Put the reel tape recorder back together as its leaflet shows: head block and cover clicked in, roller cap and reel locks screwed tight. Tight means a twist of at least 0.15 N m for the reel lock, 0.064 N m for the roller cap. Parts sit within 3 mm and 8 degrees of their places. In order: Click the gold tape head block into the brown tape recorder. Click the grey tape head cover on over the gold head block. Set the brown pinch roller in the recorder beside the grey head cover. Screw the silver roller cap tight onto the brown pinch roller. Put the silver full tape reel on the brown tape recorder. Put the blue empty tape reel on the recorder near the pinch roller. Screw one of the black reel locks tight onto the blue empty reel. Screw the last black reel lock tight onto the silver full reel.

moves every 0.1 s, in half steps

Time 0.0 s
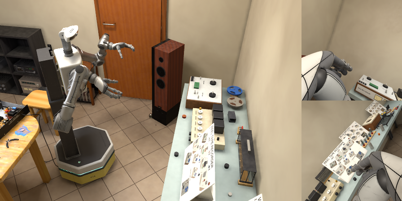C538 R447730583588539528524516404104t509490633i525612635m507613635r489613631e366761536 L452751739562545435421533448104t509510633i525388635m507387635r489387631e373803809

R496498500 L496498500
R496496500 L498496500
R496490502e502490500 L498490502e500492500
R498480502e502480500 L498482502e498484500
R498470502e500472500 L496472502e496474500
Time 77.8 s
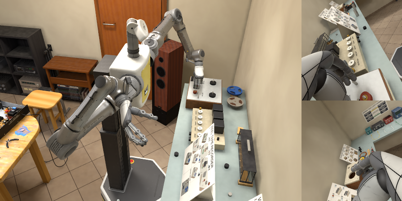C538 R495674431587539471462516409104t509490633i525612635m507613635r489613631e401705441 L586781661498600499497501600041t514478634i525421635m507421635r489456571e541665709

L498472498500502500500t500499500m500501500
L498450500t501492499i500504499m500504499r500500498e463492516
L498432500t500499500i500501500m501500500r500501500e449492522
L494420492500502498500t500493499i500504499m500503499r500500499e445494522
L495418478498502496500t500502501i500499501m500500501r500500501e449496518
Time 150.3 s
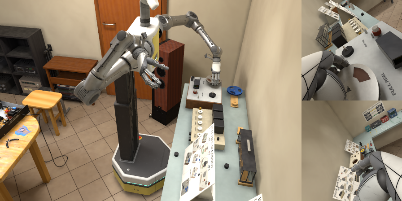C538 R511659503587539471462516409104t509490633i525612635m507613635r489613631e417690514 L627793695499600499510501600104t508517629i525380630m507379630r489383629e580691766

L498504502t496490502
L498512500t496490502
L498516500t496489502
L498516502t496489502i499511504
L498512502t496489502
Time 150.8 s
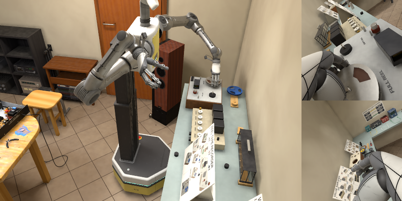C538 R511659503587539471462516409104t509490633i525612635m507613635r489613631e417690514 L627796695499600499510501600104t508517629i525381630m507379630r489383629e581694765

L498506500t496490502
L498502500t496490502
Lt496490502
Lt496490502
Lt496490501i498511503
Lt498495501i499505502m500503501r500502501
Lt500501500i500499500m500499500r500499500
hold
Lt500501499i500500499m500499499r500499499
Lt500501499i500500499
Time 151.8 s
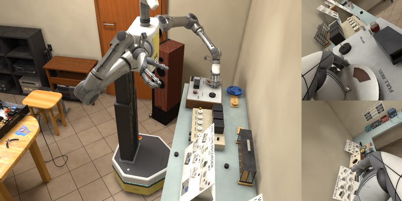C538 R510659503587539471462516409104t509490633i525612635m507613635r489613631e417690514 L627797695499600499510501600104t508519628i525378630m507377630r489381628e581695765

Lt500501499i500499499m500499498r500498498
L500492502t499506498i500494496m500495496r500494496
L498480502t499509497i500492494m500493494r500491494
L498460500498498500500t499507498m500495497r500491494e498472510
L500442500496494498500i499497498e495456516
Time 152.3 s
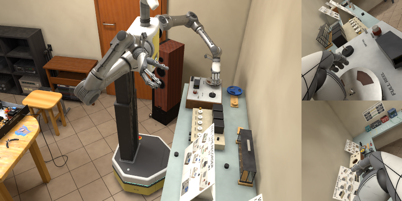C538 R511659504587539471462516409104t509490633i525612635m507613635r489613631e417690514 L627793695499600499509501600104t507528625i526371624m507371624r489372622e580692766

L502428502494486496500m500499500
L502420504492480494500
L502418504490474494500
L504420504488470492500
L506424504488468490500r499500500
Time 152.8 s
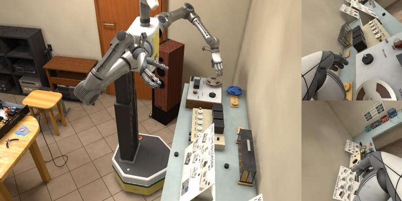C538 R510659504587539471462516409104t509490633i525612635m507613635r489613631e417690514 L629771696507599491487509599104t507528625i525370624m507370624r489370620e573677775

L506426504488468488500
L504428504490468488500
L500430500490470488500
L498430498490472488500
L500430500490470488500
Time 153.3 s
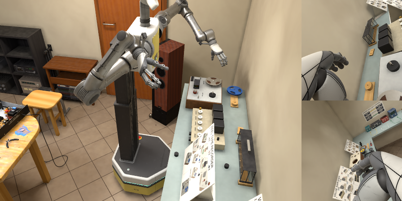C538 R511659503587539471462516409104t509490633i525612635m507613635r489613631e417690514 L631752696521597488461520590104t507528625i525370624m507370624r488370620e561669783

L506430502491468486500
L512434502493466484500
L524444501495464484500
L540460498496464488500
L552482494498466494500
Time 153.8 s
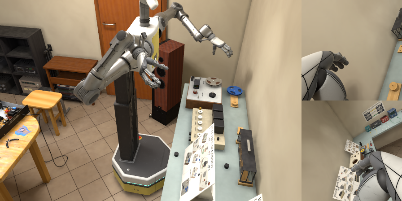C538 R510659504587539471462516409104t509490633i525612635m507613635r489613631e417690514 L637737695535593491439529573104t507528625i525370624m507370624r488370620e553679787

L560508492500466500500
L560530492502466504500
L554550492502466508500
L546564494502466512500
L538574494502466512500
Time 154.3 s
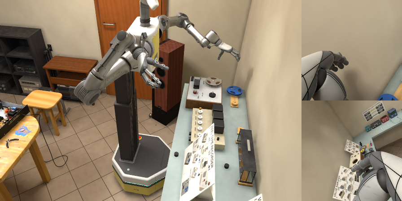C538 R511659504587539471462516409104t509490633i525612635m507613635r489613631e417690514 L652748693529596501418524552104t507528625i525370624m507370624r488370620e564697779

L536578493502466512500
L536582495500464512500
L536582495500464512500
L536582495498464512500
L536582495498464512500
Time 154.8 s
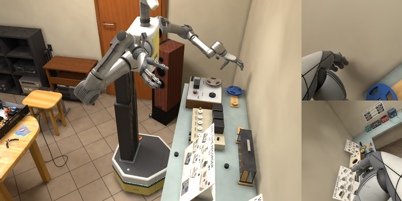C538 R511659503587539471462516409104t509490633i525612635m507613635r489613631e417690514 L660767692517598506405515526104t507528625i525370624m507370624r488370620e571716764

L534582495498464510500
L534582495496466510500e519552433
L534582497494464510500e519546431
L534582497494464510500
L532584497494466510500
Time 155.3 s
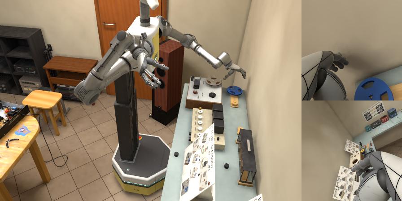C538 R510659503587539471462516409104t509490633i525612635m507613635r489613631e417690514 L671790690505600504401505490104t507528625i525370624m507370624r488370620e576729747

L530582497494466508500
L522576499496470506500
L514562501498478504500
L506546502498484502500
L500530502
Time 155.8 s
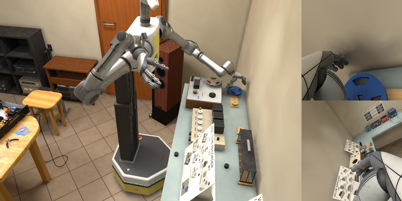C538 R511659503587539471462516409104t509490633i525612635m507613635r489613631e417690514 L676806689500600500405500469104t507528625i525370624m507370624r488370620e579737731

L498514502500496500500
hold
hold
hold
L498508502t500498501i500502502m500502502r500502502
L498518502i500503501m500501500
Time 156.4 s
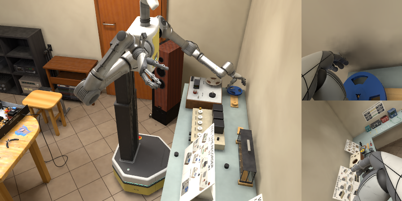C538 R510659503587539471462516409104t509490633i525612635m507613635r489613631e417690514 L676808689500600500405500469104t507528625i525370624m507371625r488370621e579738729

L498528502t499493503i500506503m500503501e502504488
L498534502t500499500i500501500m500501500
L500536504t499499500i500502501m500501501
L498534504t499494502i500504501m500503501
L498524502t500501500i500499500m500499500
